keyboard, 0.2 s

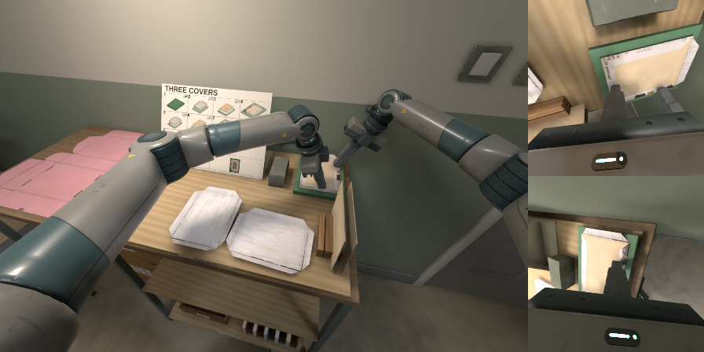R 270 480 624, -41 91 10, 88 42 -22, 0. L 192 486 514, 38 92 10, 24 -21 95, 0. Base. Camera 535, 0 66 75, 100 0 0

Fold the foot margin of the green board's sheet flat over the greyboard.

R> a10 r23 w19 i5 l3
